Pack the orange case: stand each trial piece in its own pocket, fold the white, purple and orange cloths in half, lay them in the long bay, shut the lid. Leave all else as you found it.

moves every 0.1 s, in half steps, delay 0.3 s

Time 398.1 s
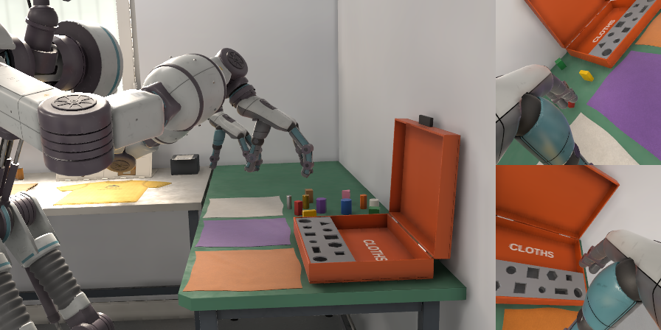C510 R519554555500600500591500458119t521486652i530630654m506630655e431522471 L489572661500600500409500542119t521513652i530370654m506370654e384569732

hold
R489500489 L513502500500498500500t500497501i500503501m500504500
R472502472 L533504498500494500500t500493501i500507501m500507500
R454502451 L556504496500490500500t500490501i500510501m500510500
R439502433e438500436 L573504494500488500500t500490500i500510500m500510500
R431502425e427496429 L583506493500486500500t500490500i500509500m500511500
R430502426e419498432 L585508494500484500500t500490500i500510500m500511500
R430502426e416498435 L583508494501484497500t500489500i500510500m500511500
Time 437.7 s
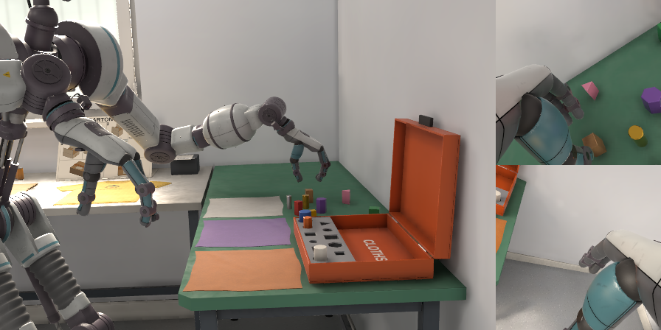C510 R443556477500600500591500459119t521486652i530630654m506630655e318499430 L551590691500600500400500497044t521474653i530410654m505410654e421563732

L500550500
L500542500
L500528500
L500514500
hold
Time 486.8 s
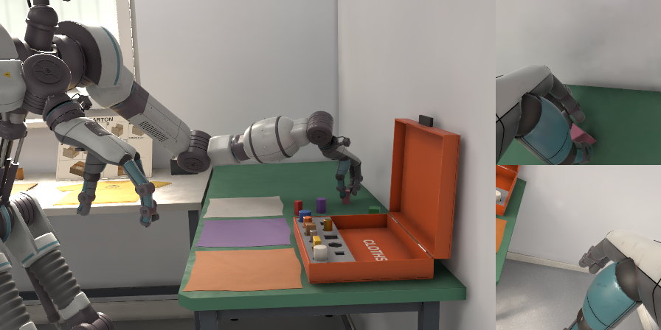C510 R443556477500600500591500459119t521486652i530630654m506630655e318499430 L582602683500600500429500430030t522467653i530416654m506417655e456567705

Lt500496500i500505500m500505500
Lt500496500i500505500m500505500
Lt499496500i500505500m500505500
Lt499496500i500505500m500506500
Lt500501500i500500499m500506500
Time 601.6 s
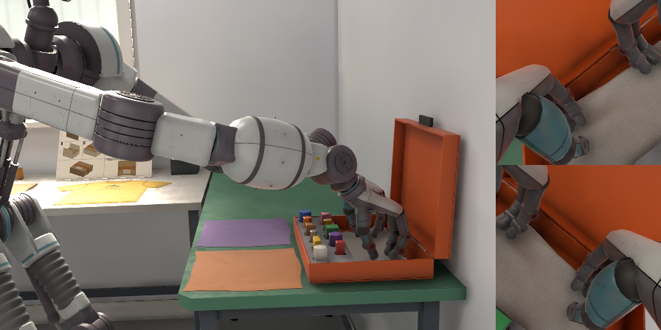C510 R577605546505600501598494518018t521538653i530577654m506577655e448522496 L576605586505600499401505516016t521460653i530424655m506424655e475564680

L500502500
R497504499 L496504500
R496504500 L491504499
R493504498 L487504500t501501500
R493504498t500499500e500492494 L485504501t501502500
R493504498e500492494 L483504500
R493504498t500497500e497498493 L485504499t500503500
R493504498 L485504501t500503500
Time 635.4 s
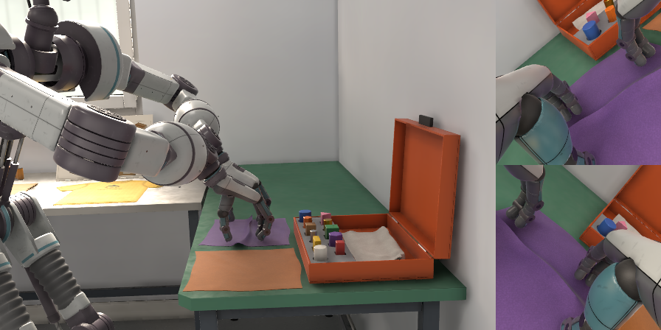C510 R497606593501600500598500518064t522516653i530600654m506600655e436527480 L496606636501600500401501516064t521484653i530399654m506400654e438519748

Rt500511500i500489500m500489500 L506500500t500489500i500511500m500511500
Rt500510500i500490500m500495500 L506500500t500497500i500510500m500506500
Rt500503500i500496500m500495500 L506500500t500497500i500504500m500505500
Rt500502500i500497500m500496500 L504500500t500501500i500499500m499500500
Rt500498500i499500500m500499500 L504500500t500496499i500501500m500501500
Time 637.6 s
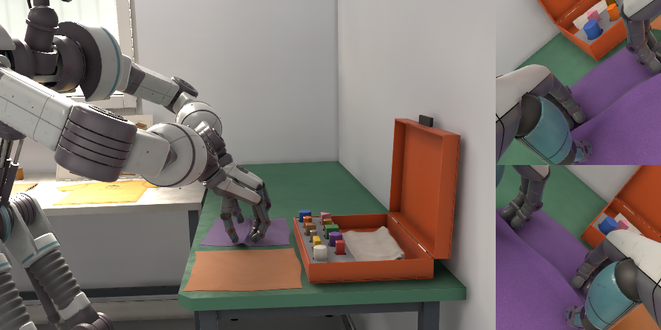C510 R497607593501600500598499518029t521533653i530583654m506584654e437527480 L499608636501600500401501516029t522466653i530417655m506417655e438521747

Rt500504500i500494500m500495500 Lt500494500i500505500m500506500
Rt500504500i500493499m500495500 Lt500493500i500506500m500506500
Rt500504500i500497499m500495500 Lt500492499i500506500m500506499
Rt500504500m500495500 Lt500491499i500506500m500506500
Rt500505500m500495500 Lt500490499i500506500m500506500
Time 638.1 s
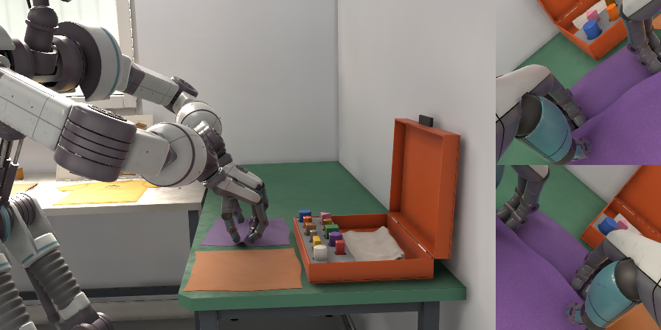C510 R497607593501600500598499518019t522538653i530580655m506575654e437527480 L499607636501600500401501516017t521463654i530425655m506427655e438521747

Rt500505500m500495500 Li500506500m500505500
Rt500506499m500495500 Lt500492499i500507499m500506499
Rt500502499m500495500 Lt500491499i500506499
Rm500495500 Lt500490499
Rt500504499i500499500m500500499 Lt501490497i500505498
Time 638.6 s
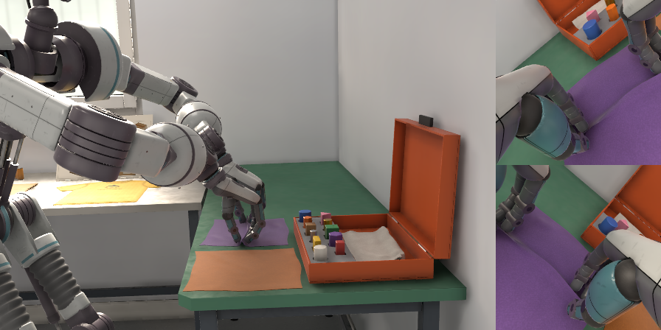C510 R497607593500600500598500518009t521542654i530577654m506567655e437527480 L499607636501600500401501517001t521457655i530434655m506436655e438521747

Rt501509498i500496499m500500499 Lt501485495i500509497m500505498
Rt501514496i500494498m500499498 Lt502481494i499511496m501506497
Rt501512496i500494498 Lt501480494
Rm500497499
hold
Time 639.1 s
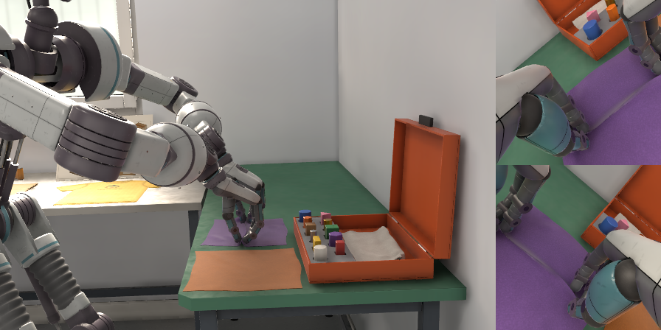C510 R497607593500600500598500518004t522545653i530575654m506564654e437527480 L499607636501600500401501516000t521456655i530436655m505438655e438521747

Rt500507498
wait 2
R502498499 L501502502
R502494499 L501498502
R500488500t500507498 L503492501
R500484500 L500486500
R500482500 L500482500
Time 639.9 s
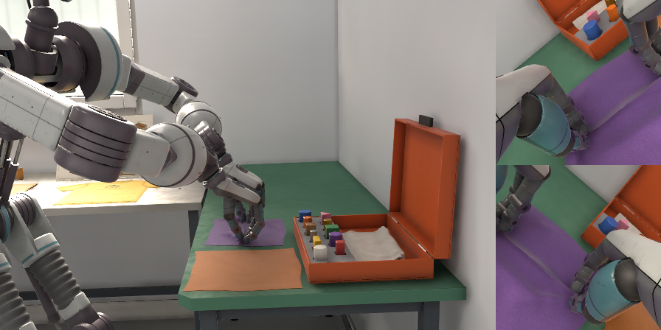C510 R497607593501600500598500518000t522551652i530572653m505564654e437527480 L499607636501600500401501516000t521455655i530437655m506440654e438521747

R500482500 L500482500
R500482500 L500480500
R500480500 L500480500501500502500
R500480500e503482497 L500482500
R500484500 L500484500e507480502
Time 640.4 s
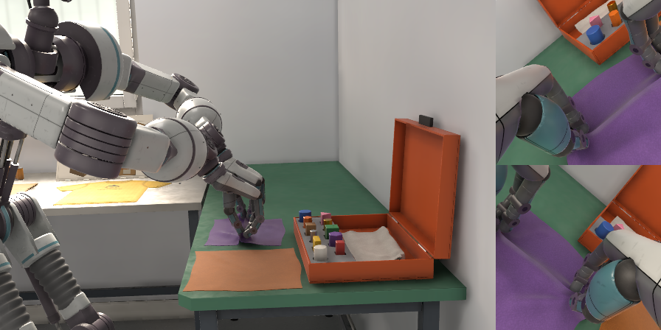C510 R497603593501600500598500518000t523552652i530572653m505564654e437525479 L499604636501600500401501516000t521455655i529437655m506440654e439518748

R500492500 L500490500e506486500
hold
hold
hold
hold
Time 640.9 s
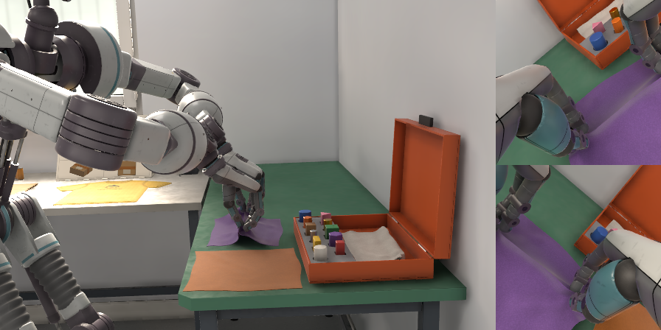C510 R497599593501600500598500518000t523552652i530572653m505564654e437522479 L499599636501600500401501516000t521455655i529437655m506440654e441513748

R502494499 L500494500
R502488499 L500488500
R504482500 L502482499
R504480500 L502478499
R506476498 L502474499
R506474498 L503472497
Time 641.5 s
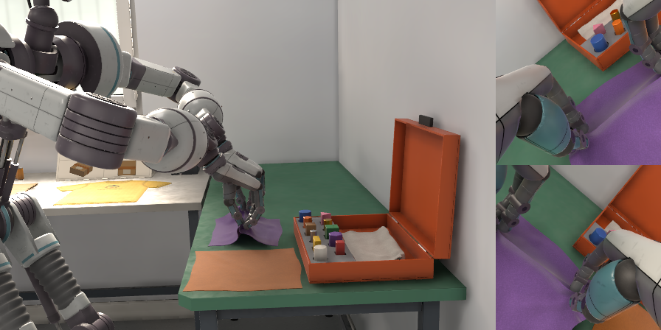C510 R497597593501600500598500518000t523552652i530572653m505564654e438521479 L499598636501600500401501516000t521455655i529437655m506440654e441512748

R507472497e506476498 L503470497501500502500
R507472497 L503470497
R507472497t500506498 L506472498
R507474497 L507472497
R507472497 L507472497
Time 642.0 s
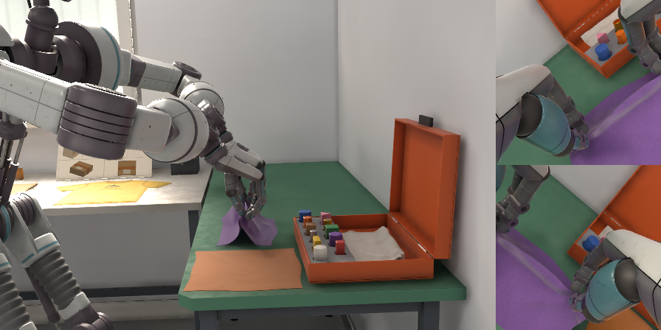C510 R499590592501600500598499518000t523552652i530572653m505564654e438517478 L500590635500600500401500516000t521455655i529437655m506440654e443507748

R507472497501500502500 L505472496
R509472496e503476497 L507472495
R509472495 L507472495
R509472495 L507472495
R507474495 L507472495
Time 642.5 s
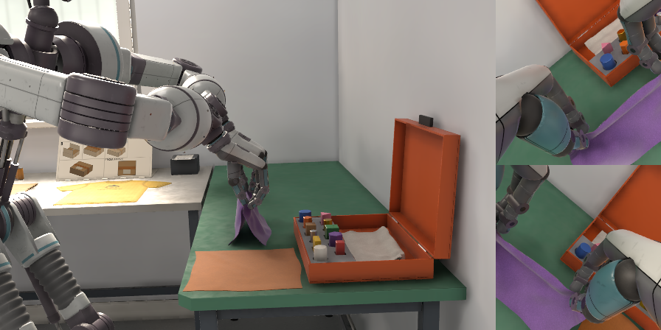C510 R501583591500600500598500518000t523552652i530572653m505564654e439513477 L501583634500600500401500516000t521455655i529437655m506440654e444503748

R507472497 L509472496
R507472497 L507474497
R507476497 L507474497
R506480498e501480497 L507478495
R506484498 L505484496
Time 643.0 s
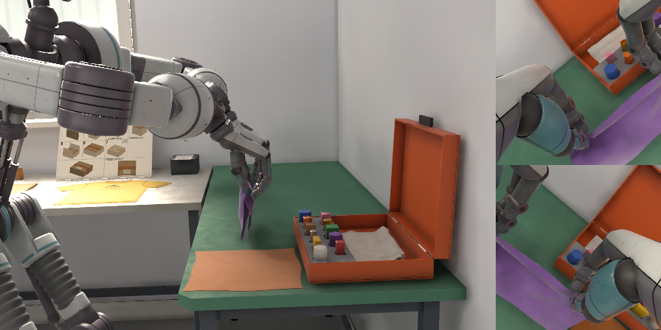C510 R503575590500600500598500518000t523552652i530572653m505564654e439508476 L503575633500600500401500516000t521455655i529437655m506440654e445502748

R504488499 L504490499
L502494499
hold
hold
R500498500
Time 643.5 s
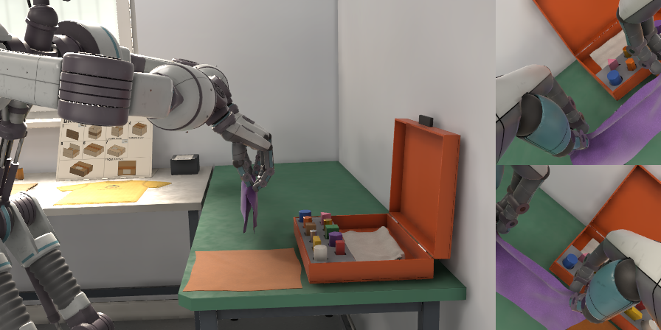C510 R504571590500600500598500518000t523552652i530572653m505564654e440504476 L505571632500600500401500516000t521455655i529437655m506440654e445503748

hold
hold
hold
hold
hold
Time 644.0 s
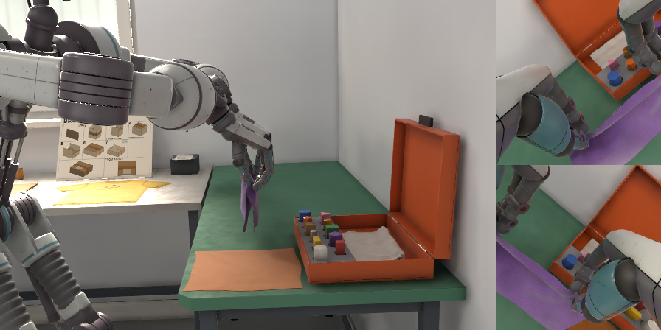C510 R504571590500600500598500518000t523552652i530572653m505564654e440504476 L505571632500600500401500516000t521455655i529437655m506440654e445503748

hold
hold
hold
hold
hold
hold
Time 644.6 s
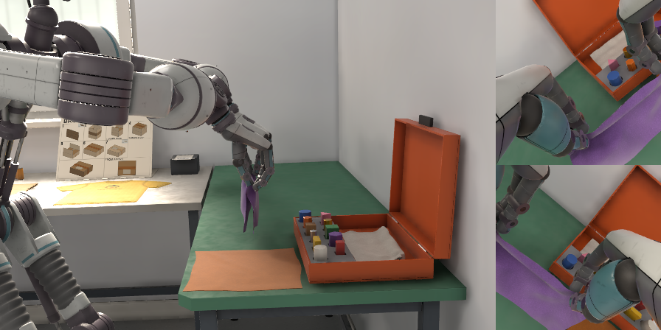C510 R504571590500600500598500518000t523552652i530572653m505564654e440504476 L505571632500600500401500516000t521455655i529437655m506440654e445503748

R505494492499500498500 L506494493
R513486482 L511486485499500498500
R520476473501500497500 L518478474499500496500
R524470467502500495500 L522472468500500496500
R526468460502500495500 L524466461500500496500
R527466458500500496500e481474473 L527464458500500494500
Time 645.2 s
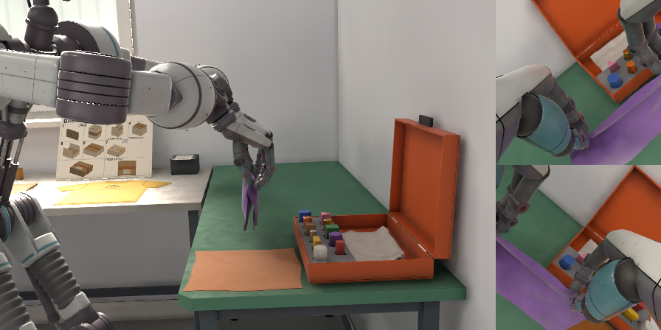C510 R506569588501600500598499518000t523552652i530572653m505564654e439503475 L506569631500600500401500516000t521455655i529437655m506440654e446508747

R531468456500500496500e481474473 L531468456500500494500
R533470456502500495500e479480474 L533472456500500494500
R536480452502500495500 L534478453
R537482452502500493500 L537482452500500494500
R537490452 L537492452500500494500
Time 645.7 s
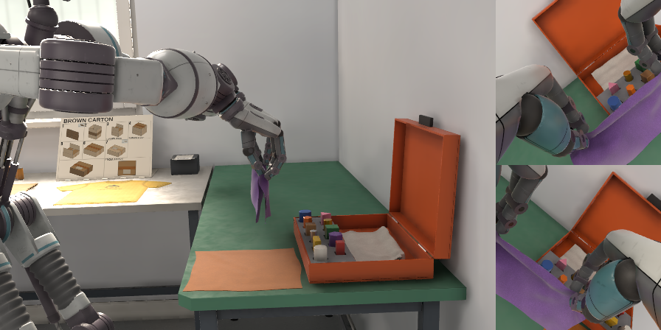C510 R513561578505600501598495518000t523552652i530572653m505564654e434498468 L513561621505600499401505516000t521455655i529437655m506440654e453529735

R537494452500500496500e482496479 L537496452500500494500
R539496451500500494500e482496481 L537496452
R539498449502500493500e480500480 L539496451498500494500
R539498449502500495500 L539498449498500494500
R537500450500500496500 L537498450500500494500
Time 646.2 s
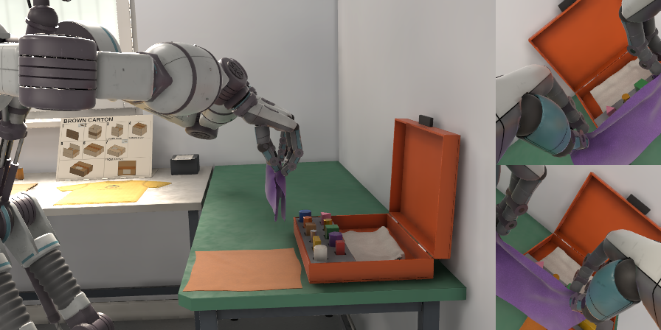C510 R524557564510599502598490518000t523552652i530572653m505564654e428496461 L524557607510599499402510516000t521455655i529437655m506440654e466545716

R539498451500500496500 L537498452500500494500
R538496454502500495500 L537498452498500494500
R534498455502500495500e490498491 L535498457498500494500
R530498461500500496500 L528498462
R521498471500500496500 L521498471499500496500
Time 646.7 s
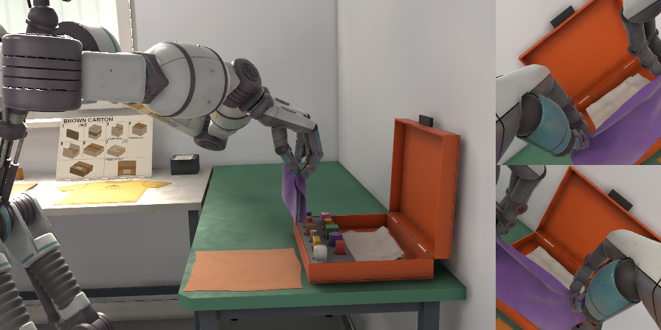C510 R533556552514599502597486518000t523552652i530572653m505564654e424496458 L533556595514599498402514516000t521455655i530437655m506440654e472550703

R515498482 L515500482
R507500491 L507500491
hold
R500500500
hold
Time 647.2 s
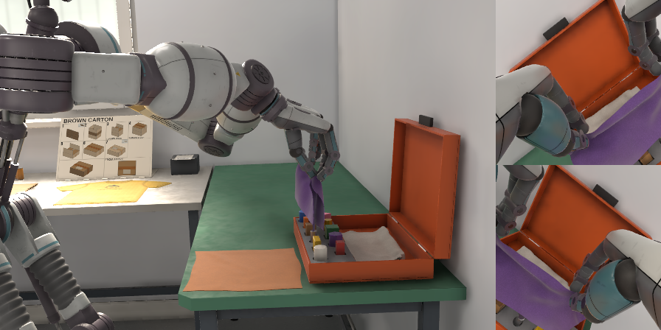C510 R540556542517599503597483518000t523552652i530572653m505564654e422497456 L540556585516599497403517516000t521455655i530437655m506440654e477553693

hold
hold
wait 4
R503506501 L503506501
R504512500 L506512500
R508520499 L509520501e496498506
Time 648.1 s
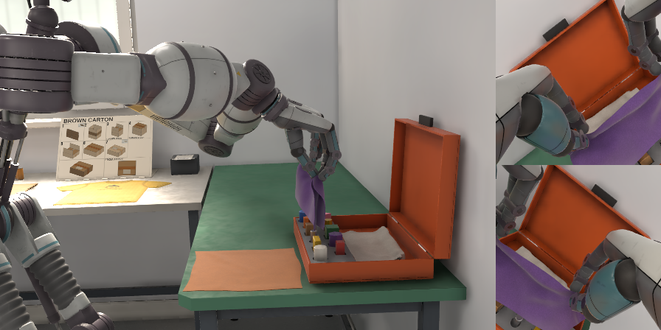C510 R540556542517598503597483518000t523552652i530572653m505564654e422497456 L540556585517599497403517516000t521454655i530437655m506440654e477553693

R511524500 L511524500
R511528502 L513526500
R513532501 L513530500
R516528498 L515530501
R517528500e510510509 L517530500
